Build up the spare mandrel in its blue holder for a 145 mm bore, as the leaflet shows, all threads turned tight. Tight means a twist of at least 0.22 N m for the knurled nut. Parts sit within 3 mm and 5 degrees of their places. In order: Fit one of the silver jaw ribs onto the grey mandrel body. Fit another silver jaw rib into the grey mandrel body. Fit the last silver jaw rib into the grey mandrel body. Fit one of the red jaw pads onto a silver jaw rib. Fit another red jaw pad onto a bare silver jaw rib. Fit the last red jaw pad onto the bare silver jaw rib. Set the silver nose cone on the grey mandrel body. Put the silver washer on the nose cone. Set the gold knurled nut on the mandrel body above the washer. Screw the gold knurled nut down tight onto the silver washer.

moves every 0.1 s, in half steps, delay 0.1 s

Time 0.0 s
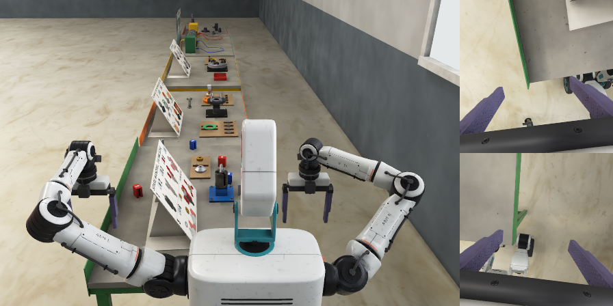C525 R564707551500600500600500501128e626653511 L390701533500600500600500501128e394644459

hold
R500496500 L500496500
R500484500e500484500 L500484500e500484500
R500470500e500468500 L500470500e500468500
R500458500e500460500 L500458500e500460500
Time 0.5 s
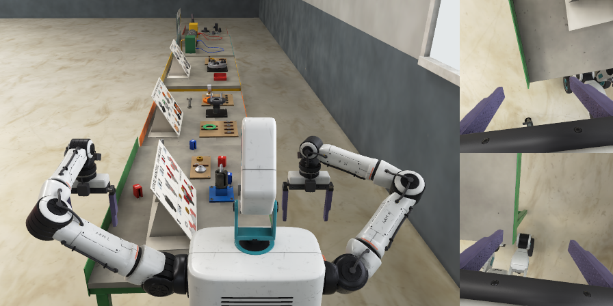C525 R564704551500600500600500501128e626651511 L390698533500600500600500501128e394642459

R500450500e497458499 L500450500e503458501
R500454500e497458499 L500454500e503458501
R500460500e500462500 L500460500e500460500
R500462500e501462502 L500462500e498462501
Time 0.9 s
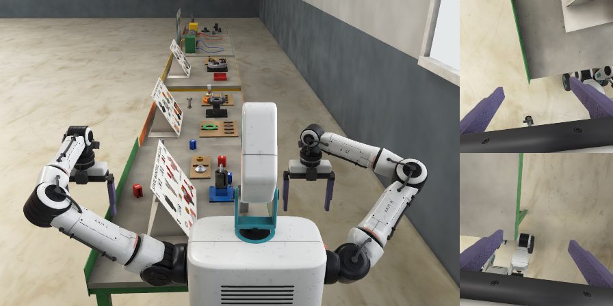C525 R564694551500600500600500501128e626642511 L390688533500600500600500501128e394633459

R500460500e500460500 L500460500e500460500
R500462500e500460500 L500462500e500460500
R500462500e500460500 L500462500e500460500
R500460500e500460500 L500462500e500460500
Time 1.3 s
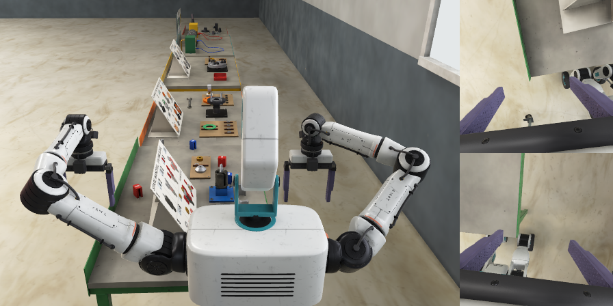C525 R564685551500600500600500501128e626633511 L390679533500600500600500501128e394624459

R500460500e500460500 L500462500e500462500
R500466500e500462500 L500466500e497464499
R500478500e503468501 L500478500e496468497
L500492500
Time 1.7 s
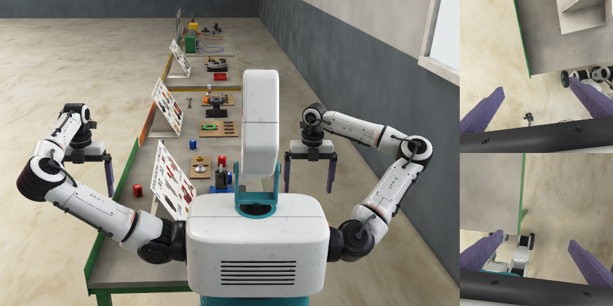C525 R564677551500600500600500501128e626625511 L390671533500600500600500501128e394616459

L500498500
hold
hold
hold
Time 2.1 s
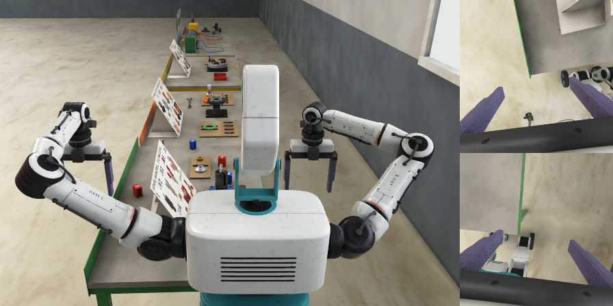C525 R564677551500600500600500501128e626623511 L390671533500600500600500501128e394614459

B499500499
B495500492
B488500479
L502498499 B479501466
R503498496 B471501454
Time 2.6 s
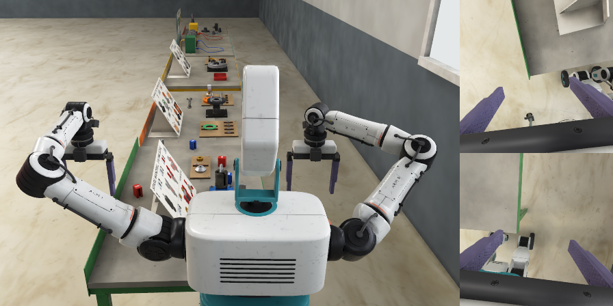C525 R567677548500600500600500498128e628623506 L393671535500600500600500498128e394614460

B464502443
L502500499 B460502435
R501500497 B457503430
B456503428
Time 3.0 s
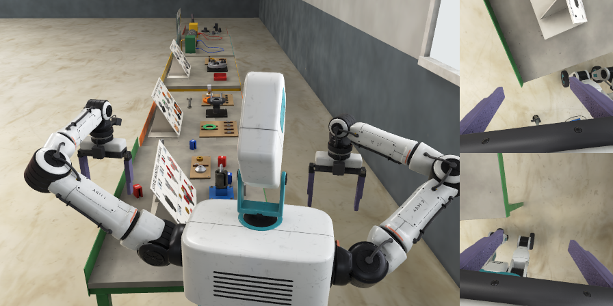C525 R581677523500600500598500481128e634623471 L408671539500600500598500481128e396613466

L500500500 B456503428
B458503431
B461502436
B466502444
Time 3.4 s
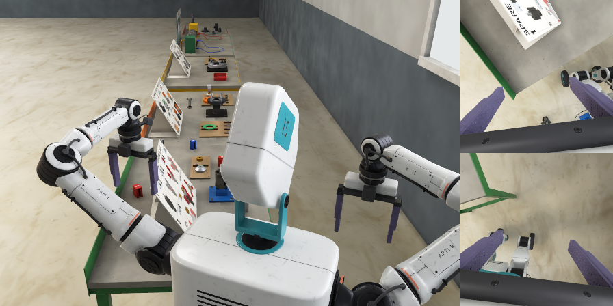C525 R593677487500600500592500460128e634623425 L428671541500600500592500460128e400613472

L498500501 B472501455
R499500503 B479501467
B487500479
L499502503 B496500491
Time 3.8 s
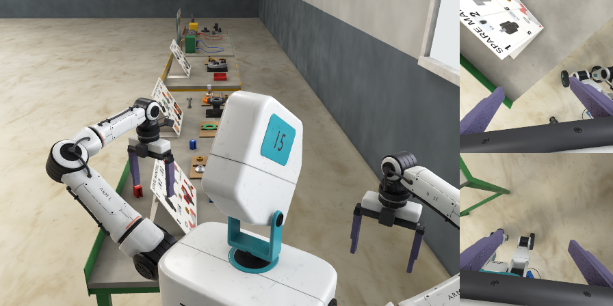C525 R596677462500600501585500447128e628623395 L440670540500600500585500447128e403613476

R500500504 L498502501 B506500491
B517500480
L504500503 B526499465
L506500503 B535498453
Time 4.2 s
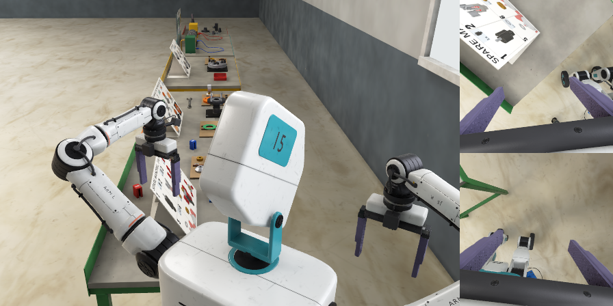C525 R599677460500600500583500444128e628623392 L446671544500600500583500444128e407614481

R504502498 B542498443
L504500503 B547497435
B551497429
B553496427
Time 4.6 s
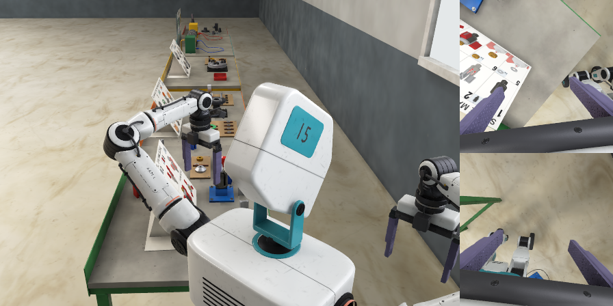C525 R619677457500600500572500431128e635623385 L483671566500600500572500431128e433613511

B552496428
R502500499 B550497432
B545498438
B539498446
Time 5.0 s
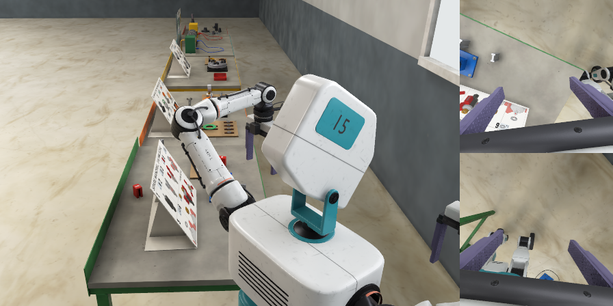C525 R643677448500600500555500416128e643623374 L534671585500600500555500416128e473613542

B531498457
B522499469
L496498500 B512500483
R496498502 L493500499
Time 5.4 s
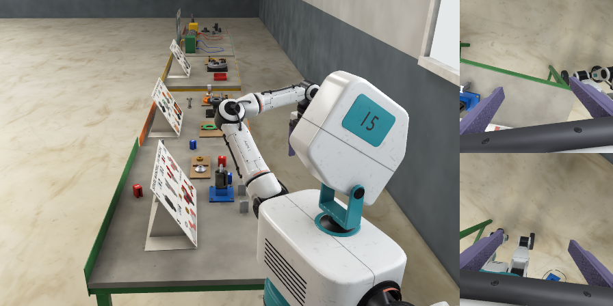C525 R656677440500600500543500410128e646623367 L568671590499600500543500410128e501613556

L494500501 B502500503
B506500507
L503500501 B511500509
B515500511
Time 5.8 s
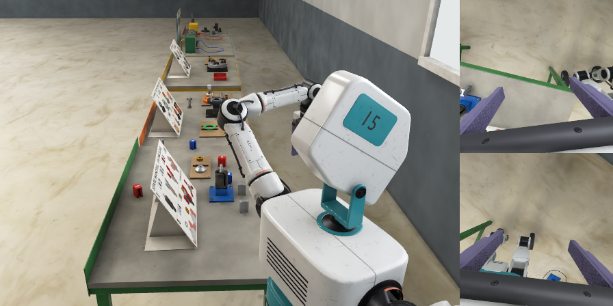C525 R657677440500600500543500410128e648623368 L568671591500600500543500410128e502614557

B518500514
B522500517
B525501520
L501500502 B529501523
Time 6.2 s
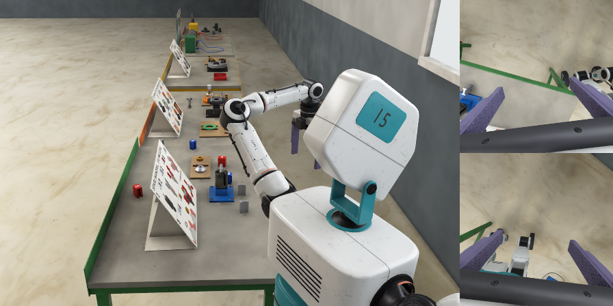C525 R665677449500600500547500412128e658623375 L569671595500600500547500412128e504614558

R499500503 B532501526
B535501529
B538501531
B541501534
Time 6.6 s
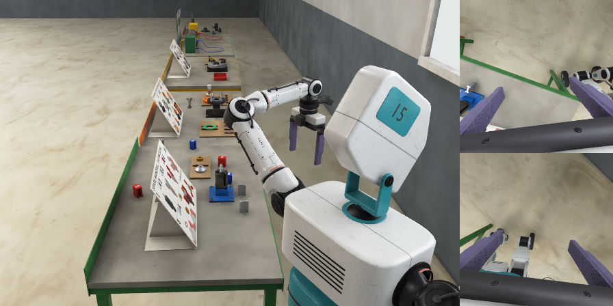C525 R676677465500600500554500416128e675623391 L569670603500600500554500416128e508614561

L500502500 B544501537
B547502539
B550502541
B553502543
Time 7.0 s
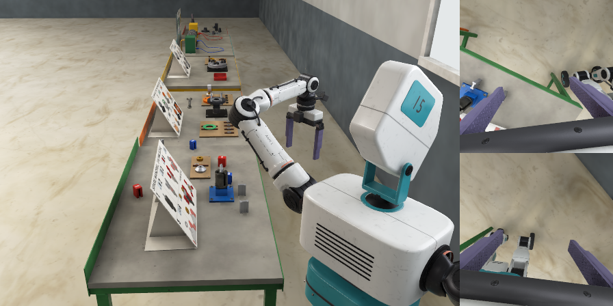C525 R690677488500600500563500422128e697623415 L568671613500600500563500422128e512614564

B555502545
B558503547
L498500501 B560503549
R499500503 B562503551
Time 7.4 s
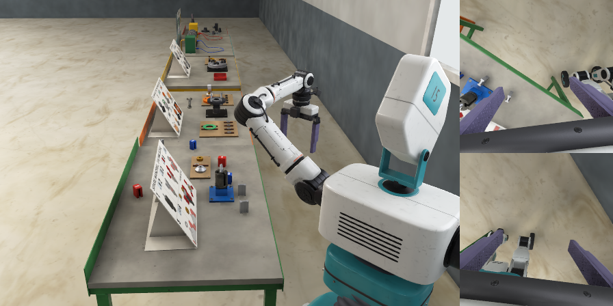C525 R703677520500600500573500432128e721623448 L565671626500600500573500432128e516614570

B564503553
B566503554
B568503555
B569504557
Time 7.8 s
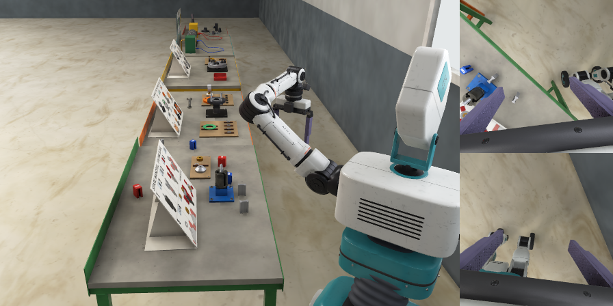C525 R714677558500600500583500444128e742623490 L560671641500600500583500444128e521614578

B570504558
B571504558
B572504559
B573504560
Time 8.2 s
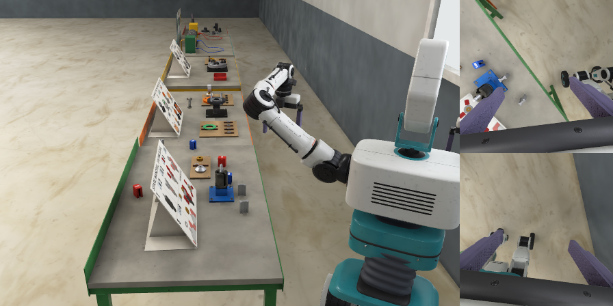C525 R717677602500600500592500460128e758623540 L551671656500600500592500460128e524614587

B574504561
B575504561
B575504561
B574504561
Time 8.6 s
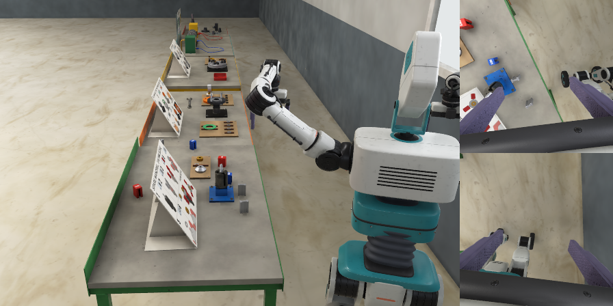C525 R713677647500600500597500478128e764623594 L540671670500600500598500478128e526614596

B574504562
B574504561
B574504561
B573504560
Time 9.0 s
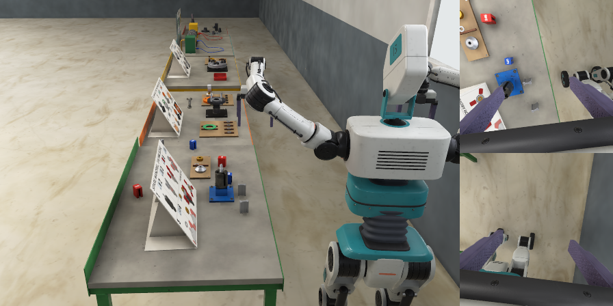C525 R700677692500600500600500497128e760623649 L526671681500600500600500497128e526614606

B573504559
L499500498 B572504558
B570504558
B568504557
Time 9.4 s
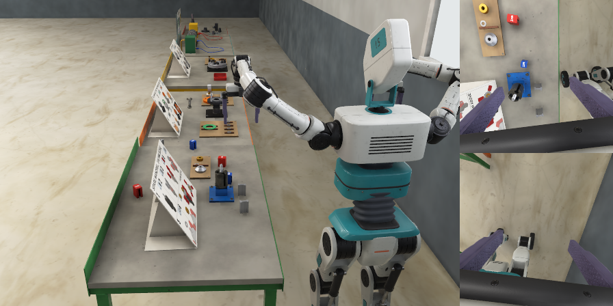C525 R682677727500600500599500513128e746623702 L512671689500600500599500513128e524614616

B567503555
B566503554
B564503552
B562503551
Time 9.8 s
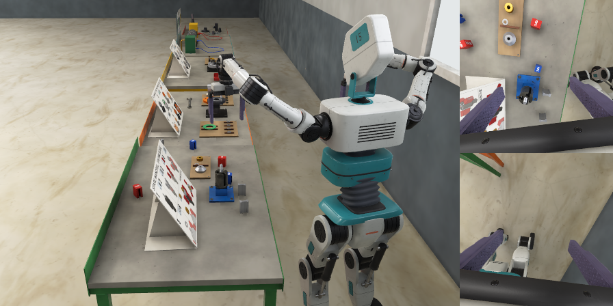C525 R653677765500600500595500532128e725623747 L494671694500600500595500532128e521614624

B559503549
B557502547
B555502545
B552502543
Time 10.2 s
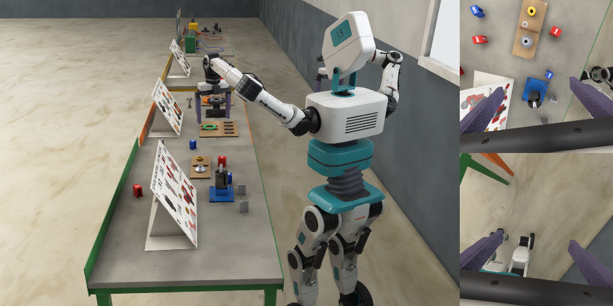C525 R626677791500600500589500546128e700623784 L480671696500600500589500546128e516614631

R500500500 B550502540
B547502538
L500500500 B544501536
B541501534
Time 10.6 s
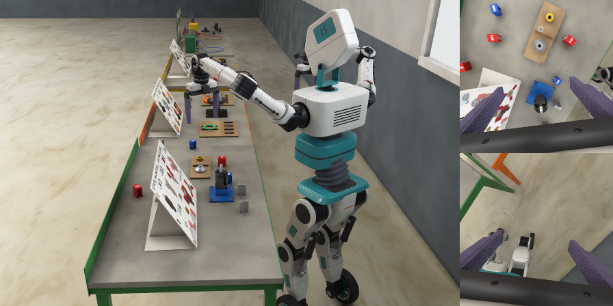C525 R601677809500600500582500557128e675623811 L467671696500600500582500557128e512614637

B537501531
L500500500 B534501528
B531501525
B528501523
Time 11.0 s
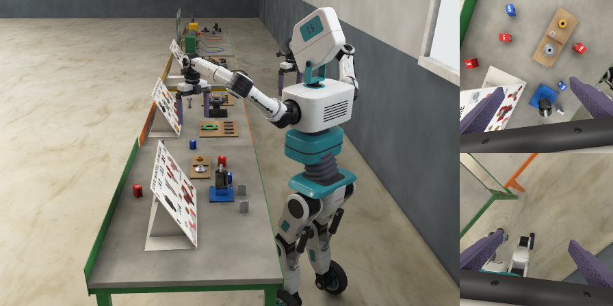C525 R580677820500600500576500565128e653623829 L458671695500600500576500565128e508614640

B524500520
R502500499 B521500517
L501498502 B517500514
B514500511
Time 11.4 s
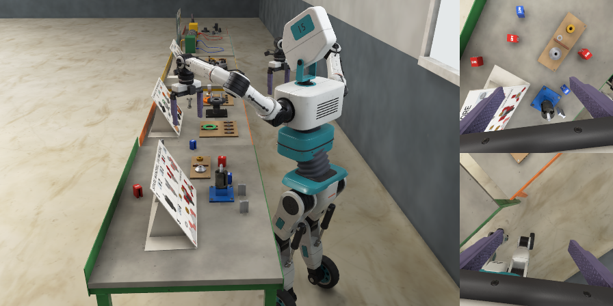C525 R566677827500600500572500569128e639623840 L452671694500600500572500569128e506614643

B510500508
L502500499 B506500505
B502500503
B501500505
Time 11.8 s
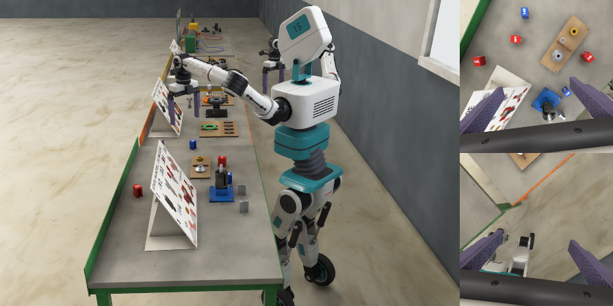C525 R560677829500600500570500571128e632623845 L450671694500600500570500571128e505614644

B502500514
B503500525
L499500498 B504500535
B506500544
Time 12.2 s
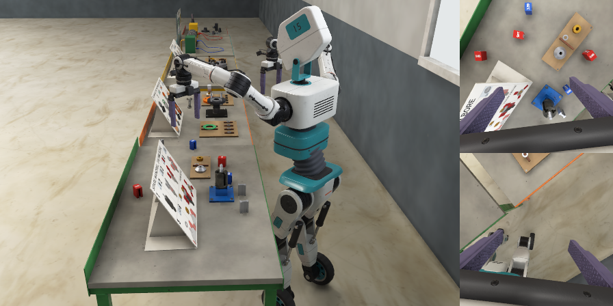C525 R555677828500600500567500574128e627623847 L451671689500600500567500574128e508614640

L501500497 B507501553
R497500499 B507501560
B508500567
B509500572
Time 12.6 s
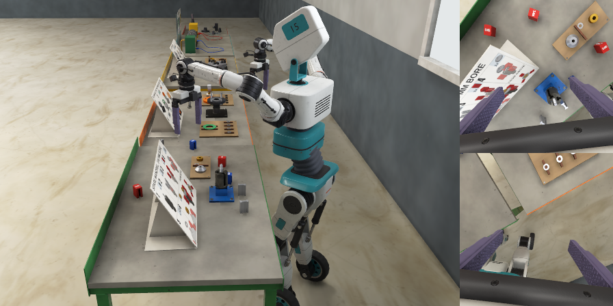C525 R537677822500600500555500584128e605623852 L456671667500600500555500584128e520614629

L500500500 B509501575
B509501577
B509501577
B509500576
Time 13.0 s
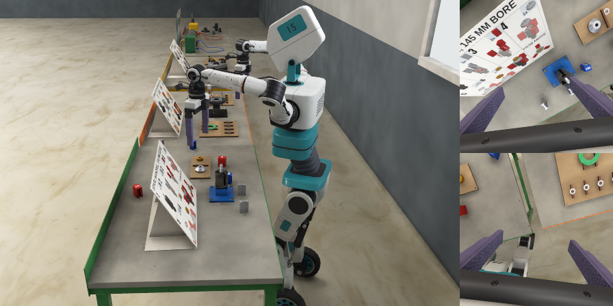C525 R513677808500600500534500594128e572623853 L470671639500600500534500594128e541614616

B509500574
B509501571
B508501565
B507500558
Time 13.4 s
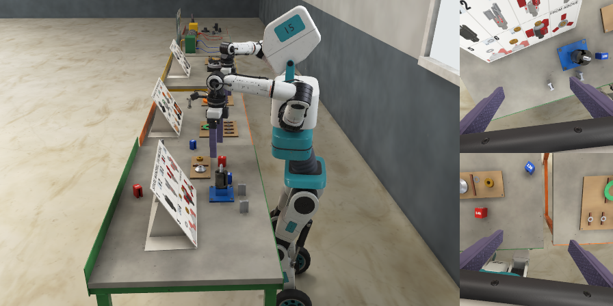C525 R493677790500600500512500599128e541623846 L490671615500600500512500599128e564614609

B506500551
B505500542
B504500532
L498500501 B503500522
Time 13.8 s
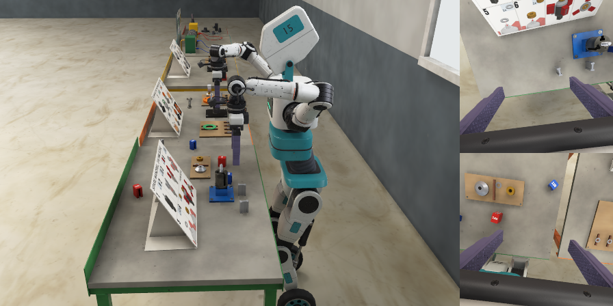C525 R482677774500600500496500600128e520623838 L507671601500600500496500600128e581614607

R501500502 B501500512
R500500504
B500500501
L498500501 B501500502
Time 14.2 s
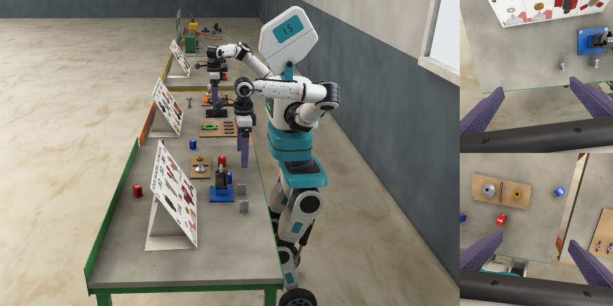C525 R480677770500600500491500600128e515623835 L511671598500600500491500600128e585614608

B501500505
L500500500 B501500506
B501500508
B501500509
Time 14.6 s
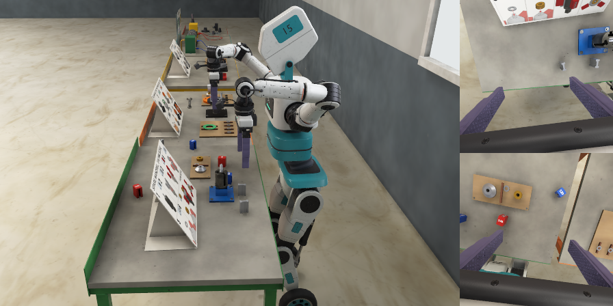C525 R479677769500600500490500600128e513623835 L512671598500600500490500600128e586614608

B501500510
B501500511
B502500512
B502500513
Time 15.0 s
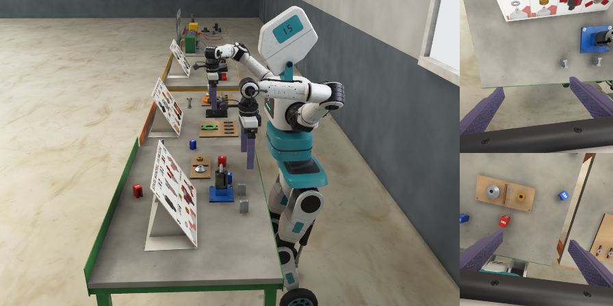C525 R477677766500600500487500599128e510623832 L516671595500600500487500599128e590614608

B502500514
B501500515
B502500516
B502500517
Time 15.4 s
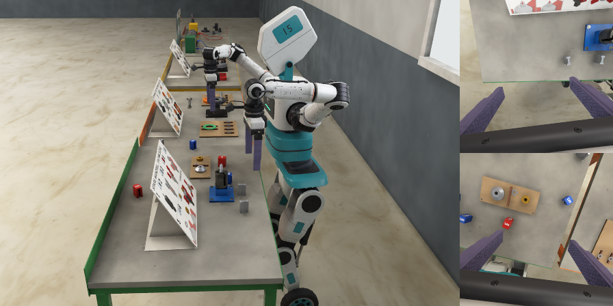C525 R475677761500600500483500599128e505623829 L521671593500600500483500599128e594614608

B502500517
B502500517
B502500517
B502500517
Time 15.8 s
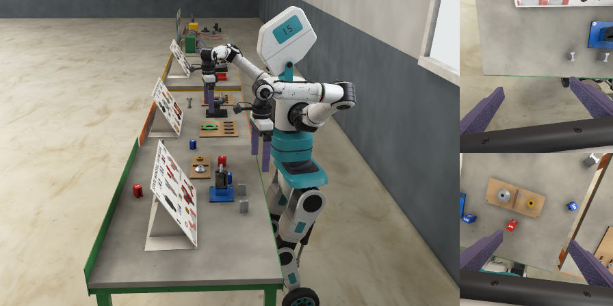C525 R473677755500600500478500597128e499623825 L528671590500600500478500597128e600614609

B502500517
B502500517
B502500517
B502500516
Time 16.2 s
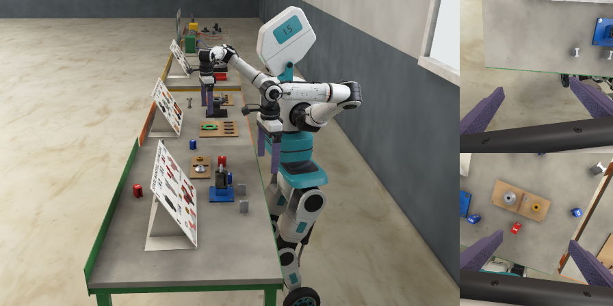C525 R471677749500600500473500596128e493623820 L534671587500600500472500596128e605614610

B502500516
B502500515
B502500514
B502501513
